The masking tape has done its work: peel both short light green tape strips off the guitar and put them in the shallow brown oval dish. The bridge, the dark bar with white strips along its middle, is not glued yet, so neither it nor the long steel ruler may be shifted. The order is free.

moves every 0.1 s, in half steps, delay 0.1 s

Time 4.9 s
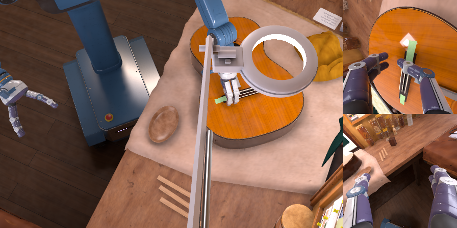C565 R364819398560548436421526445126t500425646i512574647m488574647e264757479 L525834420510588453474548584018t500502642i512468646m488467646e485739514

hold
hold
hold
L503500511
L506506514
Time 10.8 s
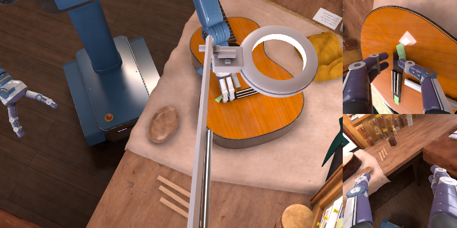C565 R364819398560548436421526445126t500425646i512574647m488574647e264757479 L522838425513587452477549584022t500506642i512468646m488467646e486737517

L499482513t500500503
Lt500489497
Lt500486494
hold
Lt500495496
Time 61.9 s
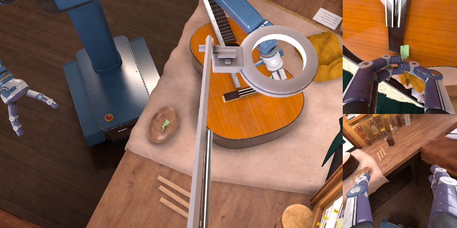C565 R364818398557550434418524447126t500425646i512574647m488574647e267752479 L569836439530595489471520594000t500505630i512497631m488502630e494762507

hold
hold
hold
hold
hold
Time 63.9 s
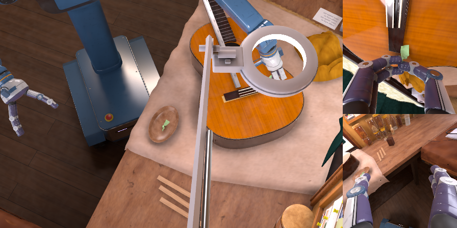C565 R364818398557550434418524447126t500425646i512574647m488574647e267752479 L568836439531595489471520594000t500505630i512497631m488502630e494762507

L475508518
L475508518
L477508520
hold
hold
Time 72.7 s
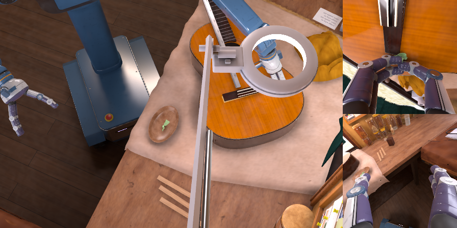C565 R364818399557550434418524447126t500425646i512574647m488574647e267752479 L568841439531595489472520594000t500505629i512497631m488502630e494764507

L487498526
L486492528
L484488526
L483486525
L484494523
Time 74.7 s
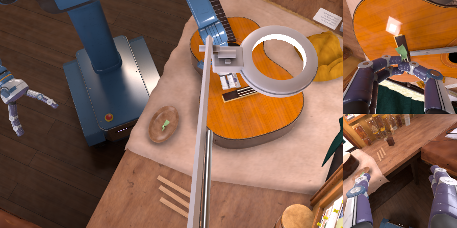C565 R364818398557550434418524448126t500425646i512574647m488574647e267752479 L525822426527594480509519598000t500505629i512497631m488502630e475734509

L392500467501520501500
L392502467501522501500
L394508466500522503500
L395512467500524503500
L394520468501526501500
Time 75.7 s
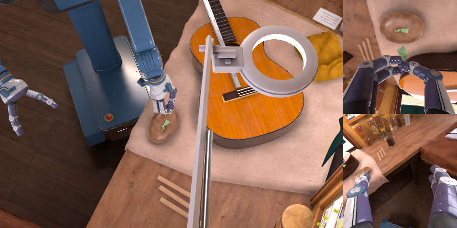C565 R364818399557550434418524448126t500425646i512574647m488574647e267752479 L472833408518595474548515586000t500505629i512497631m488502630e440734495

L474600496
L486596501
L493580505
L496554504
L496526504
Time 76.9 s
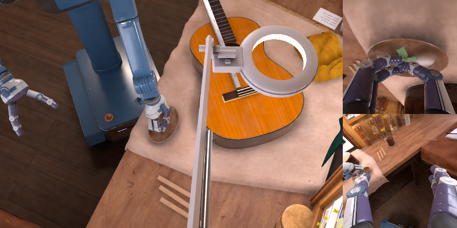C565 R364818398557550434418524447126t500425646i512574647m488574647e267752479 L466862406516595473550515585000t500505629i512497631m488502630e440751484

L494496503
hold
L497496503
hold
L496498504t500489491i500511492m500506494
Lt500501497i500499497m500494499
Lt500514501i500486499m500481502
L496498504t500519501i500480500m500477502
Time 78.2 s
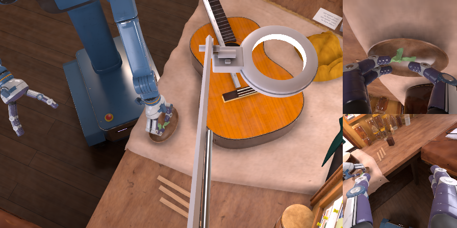C565 R364818398557550434418524447126t500425646i512574647m488574647e267752479 L466862406516595473550515585031t500525630i512476630m488478631e440751484

L496492504
L496484504
L496478504
L496470504
L496462504
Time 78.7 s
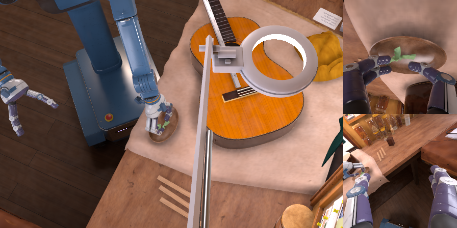C565 R364818398557550434418524447126t500425646i512574647m488574647e267752479 L466860406516595473551516585032t500525630i512476630m488476631e439749485

L494466503
L494482503
hold
L497498503
hold
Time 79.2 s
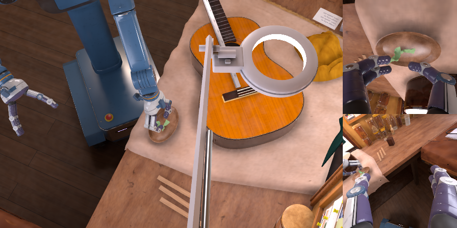C565 R364818399557550434418524447126t500425646i512574647m488574647e267752479 L466854406516595473551515585032t500525630i512476630m488476631e438746487

L499502507503500503500t500494500i500505500m500505500
L502510515509502508500
L505516521512502514500m500505500
L507520519515502516500t500497500i500505500m500505500
L501522517516500515500
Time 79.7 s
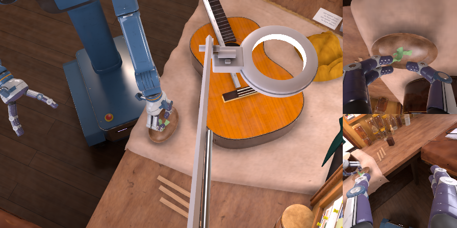C565 R364818399557550434418524447126t500425646i512574647m488574647e267752479 L467856408511597478550513585022t500520630i512480630m488480631e442747486

L493520510516500515500t500498500
L486514504513502515500t500500499
L479512500512502514500t500496497i500504498m500504498
L477512498509502508500t500499499i500501500m500502500
L479512497t500497499i500503499m500503499
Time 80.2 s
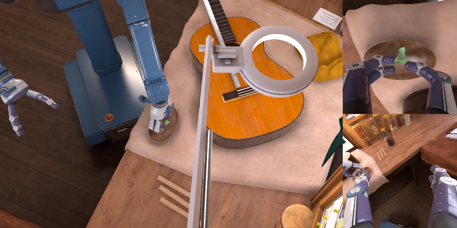C565 R364818398557550434418524447126t500425646i512574647m488574647e267752479 L465862409498600492549508587016t500518629i512484630m488484630e448756483

L480508498t500501501i500499501m500498501
L487502502499500501500t500501501
hold
hold
hold
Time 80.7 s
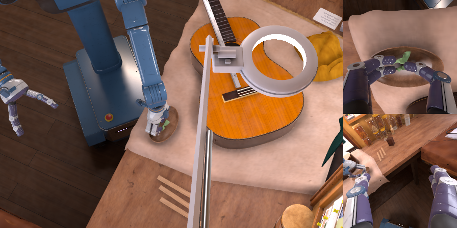C565 R364818398557550434418524447126t500425646i512574647m488574647e267752479 L463864408497600494549507587015t500517629i512485630m488484630e447759481

L496496513508490497500t500498500i500501500m500501500
L497498519518480495500t500495498i500504498m500504498
L497500524524478495500t500498499i500501499m500502499
L496506534527478494500t500494497i500505498m500505498
L496512540528478493500t500500501i500500501m500500501
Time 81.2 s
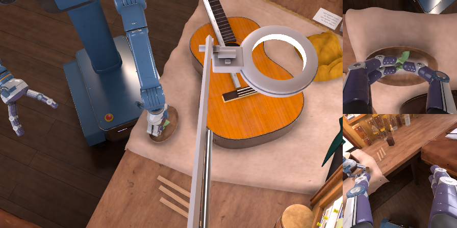C565 R364818399557550434418524447126t500425646i512574647m488574647e267752479 L463863409500600503540497592010t500514628i512487629m488486629e446763480

L495518547529478494500t500497499i500503499m500503499
L495512541525480496500t500495498i500505498m500505498
L491518551524484497500i500505498m500505498
L490522559t500497499i500503499m500503499
Lt500500501i500501501m500500501
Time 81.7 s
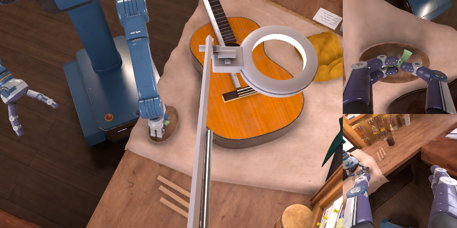C565 R364818398557550434418524447126t500425646i512574647m488574647e267752479 L464862409503598520521479596000t500509626i512491628m488491628e447777477

Lt500501502
Li500500502m500499502
hold
L491516546t500501501
Lt500501501
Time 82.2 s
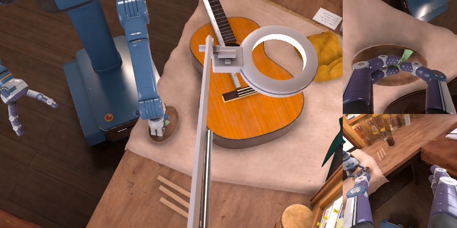C565 R364818399557550434418524447126t500425646i512574647m488574647e267752479 L464863411503598522521478595001t500509628i512491630m488491630e447777477

hold
hold
L491520551507506501500
L494514543500514500500i500499501
L495506533496518499500m500500501
L496504531494520500500
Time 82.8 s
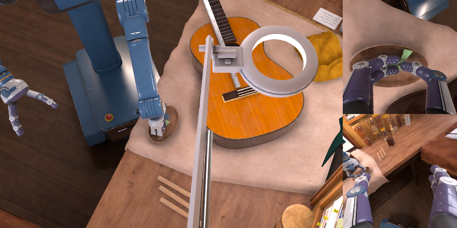C565 R364818398557550434418524447126t500425646i512574647m488574647e267752479 L464863411505598519525480595001t500510629i512491630m488491630e447774478

L500504527492526500500t500504501i500496500m500497501
L502498521489530498500
L501498520491522498500i500497500m500497500
hold
hold
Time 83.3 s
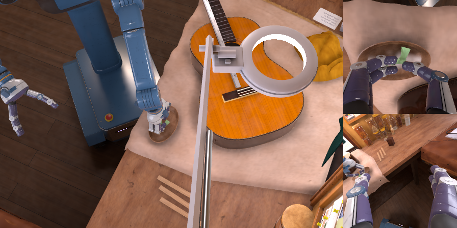C565 R364818399557550434418524447126t500425646i512574647m488574647e267752479 L466862410510599506544490589008t500513629i512488631m488488631e444762480

L495504514
hold
hold
R475490515499502501500 L498498511493514499500
L502496510487528496500
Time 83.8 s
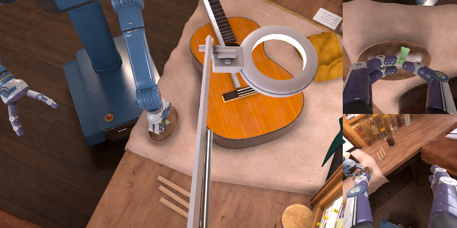C565 R364818398557550434418524447126t500425646i512574647m488574647e267752479 L466862410510599506544490589009t500513630i512488631m488488631e444761480

L504496514484532497500
L505496513483532495500
L505498513483532495500
L503500511486534495500
L503502511486534495500
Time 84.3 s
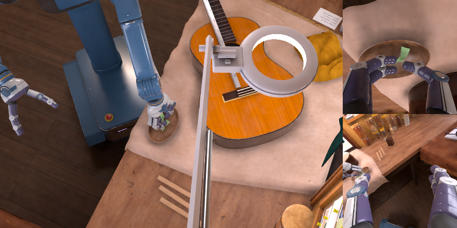C565 R364818399556550434418523448126t500425646i512574647m488574647e268751479 L468862412513599489567500575009t500514630i512487631m488488631e443752484

L502506510484532497500
L500508508484532497500
L499508507486530495500
L497508506490520496500
L495506506
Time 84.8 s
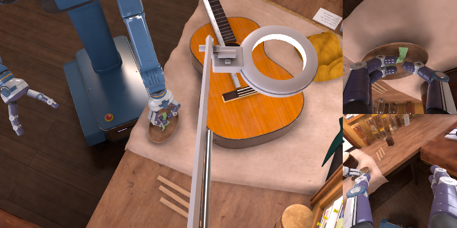C565 R364818399556550434418523448126t500425646i512574647m488574647e268751479 L469864413511595472586505552009t500514630i512487631m488488631e444747486

hold
L496500504
hold
hold
hold
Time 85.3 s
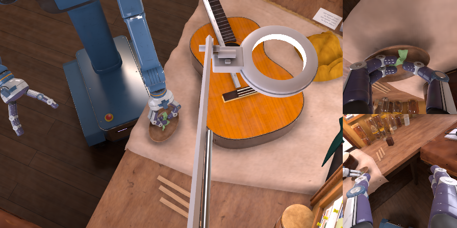C565 R364818399556550434418523448126t500425646i512574647m488574647e268751479 L469865413511595470587505549009t500513630i512487631m488488631e444747486

hold
L496498502499490501500
L494496497499480501500t500501500
L491496495500472500500
L488496492500466500500
L487496491499462501500
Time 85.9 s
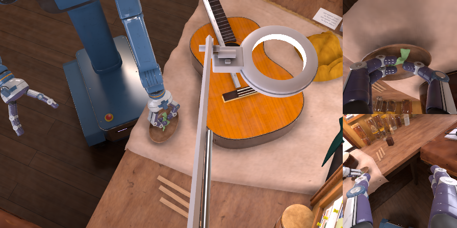C565 R364818399556550434418523448126t500425646i512574647m488574647e268751479 L469865412515595472580505559009t500514629i512488631m488488631e442748486

L484498491499462501500
L484498491500462500500
L484496491500462500500
L485496492500462500500
L486496495499464501500
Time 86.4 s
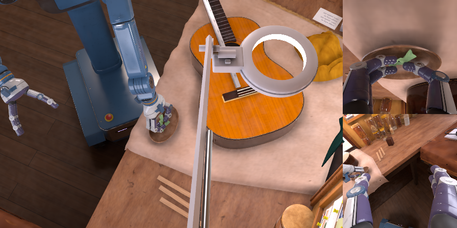C565 R364818399556550434418523448126t500425646i512574647m488574647e268751479 L466864409524595479555505584009t500514629i512487631m488488631e436752483

L487496499499470501500
L490496502500476500500
L494498503500486500500
hold
hold
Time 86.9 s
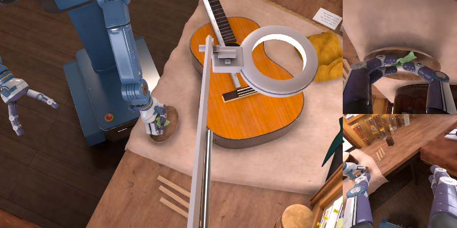C565 R364818399556550434418523448126t500425646i512574647m488574647e268751479 L464864407528595486532505595009t500514629i512487631m488488631e434756482

hold
L492484503500496503500
L489474501499494507500
L487474499499492507500
L487480502499492507500
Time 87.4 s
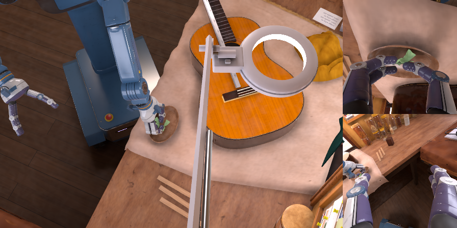C565 R364818399556550434418523448126t500425646i512574647m488574647e268751479 L463861407526596486529506596010t500514629i512487631m488488631e434754482

hold
L494494503
hold
hold
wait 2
Li500502501
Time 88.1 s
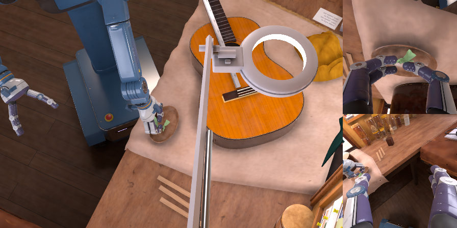C565 R364818399556550434418523448126t500425646i512574647m488574647e268751479 L462860406524596487525507596010t500514629i512487631m488488631e434753483

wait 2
Li500502501
Lt500499500i500502501
hold
Li500502501
Li500502501
hold
Li500502501
Li500502501
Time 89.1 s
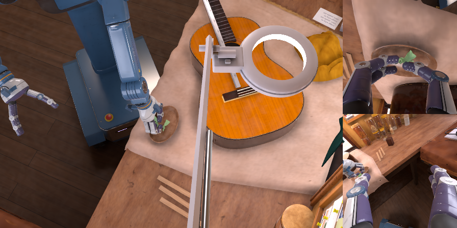C565 R364818399556550434418523448126t500425646i512574647m488574647e268751479 L462860406524596487525507596007t500514630i512492633m488488631e434753483

hold
Li500502501
hold
Li500502501
Li500495502
Li500495502
Li500495502
Li500495502
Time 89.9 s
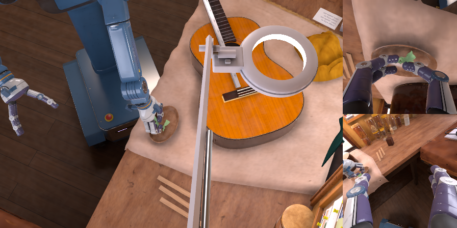C565 R364818399556550434418523448126t500425646i512574647m488574647e268751479 L462860407524596487525507596007t500514630i512490637m488488631e434753483

Li500495502
Li500495502
Li500495502
Li500495502
Li500495502
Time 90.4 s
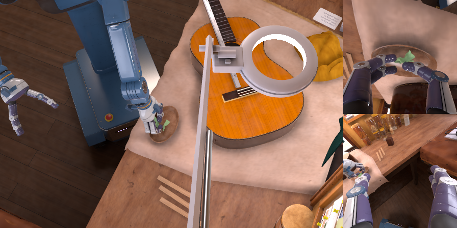C565 R364818399556550434418523448126t500425646i512574647m488574647e268751479 L462860406524596487525507596010t500513629i512484639m488488631e434753483

Li500495502
Li500495502
Li500495502
hold
Li500496501
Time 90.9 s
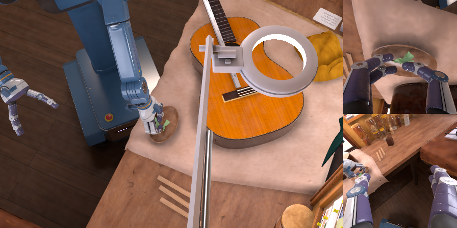C565 R364818399556550434418523448126t500425646i512574647m488574647e268751479 L462860407524596487525507596013t500513629i512478642m488488631e434753483

L496498504500502503500t500515501i500493492m500485500
L499502504500508506500i500493492
L503506506502512510500i500494493
L503508506502512513500i500499494
L503508506502512513500t500502499
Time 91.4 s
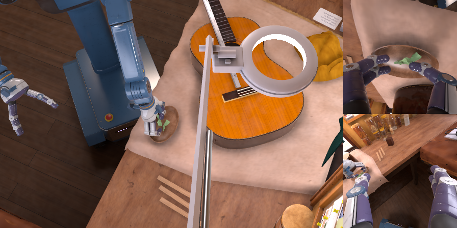C565 R364818399556550434418523448126t500425646i512574647m488574647e268751479 L463861406518597487531507595037t500527630i512471634m488474631e437754483

L503508506502514513500
L500506506502512510500
L499502504500508506500
hold
hold
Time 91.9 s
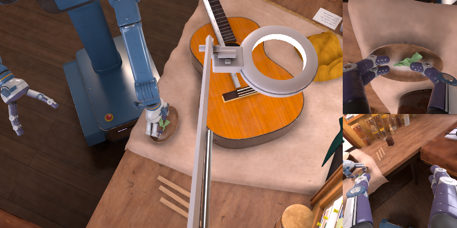C565 R364818399556550434418523448126t500425646i512574647m488574647e268751479 L464863406509599487538509592039t500528629i512473631m488473631e442755482

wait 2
L496498507
L495502509
L495504509500500500500
L495506509
L495506506
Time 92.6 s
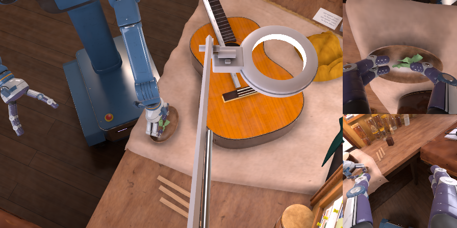C565 R364818399556550434418523448126t500425646i512574647m488574647e268751479 L464864407509599487538508592039t500528629i512473631m488473631e442755482

L496506504
L496506504
L496506504
L496504504
R477492514499502501500 L496496504
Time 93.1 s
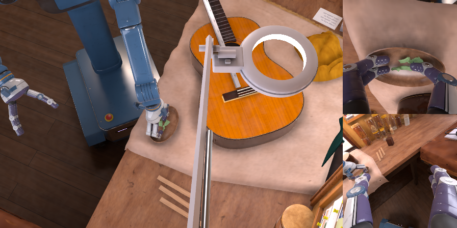C565 R364818399556550434418523448126t500425646i512574647m488574647e268751479 L464866407510599487538508592038t500528629i512473630m488473631e442757482

hold
L496496504
hold
hold
hold
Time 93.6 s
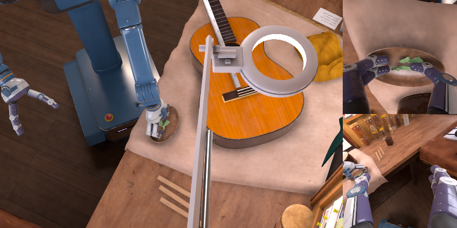C565 R364818399555550433417522449126t500425646i512574647m488574647e269748478 L464866407509599487538508592038t500528629i512473630m488473631e442757482

hold
L499498504
L503496503
L504496501
L504494501
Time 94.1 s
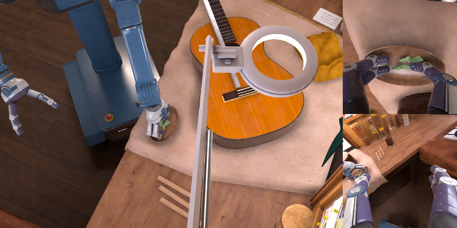C565 R364818399555550433417522449126t500425646i512574647m488574647e269748479 L465866407510599487538508592038t500528629i512473630m488473631e443757482

L503492503
L503486503
L502478504
L499474504
L497482506
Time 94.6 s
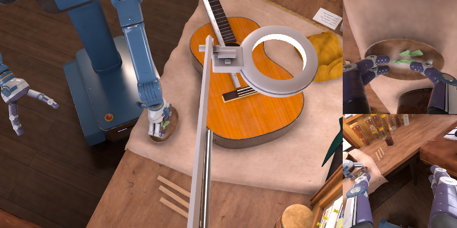C565 R364818399555550433417522449126t500425646i512574647m488574647e269748479 L466863406509599487538508592038t500528629i512473630m488473631e444756482

L496490504
hold
hold
L496472504497498500500
L497444506494494500500
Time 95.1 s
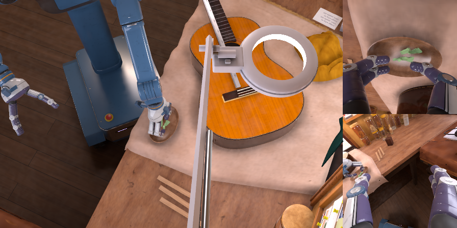C565 R364818399555550433417522449126t500425646i512574647m488574647e269749479 L466861406509599487538508592038t500528629i512473630m488473631e444755483

L500414508492490503500
L505398510490488505500
L516394512490486505500
L528398517490484505500
L546410523487482505500
